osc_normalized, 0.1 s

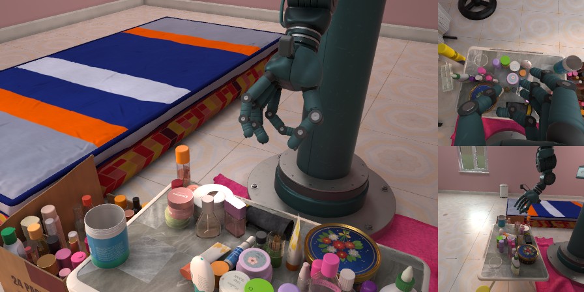R 541 39 519, 58 6 -81, 12 -99 2, 33, tips 0 -27 145, 35 41 147, 12 24 147, -12 24 147, -35 -20 124. Camera 1077 234 832, -74 -43 -51, -50 87 0

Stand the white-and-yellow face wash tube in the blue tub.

[-0.046, 0.038, -0.118, 0.003, 0.007, 0.080, 0.48, 0.000, 0.000, 0.000, 0.000, 0.000, 0.000, 0.000, 0.000, 0.000, 0.000, 0.000, 0.000, 0.000, -0.004, -0.010]
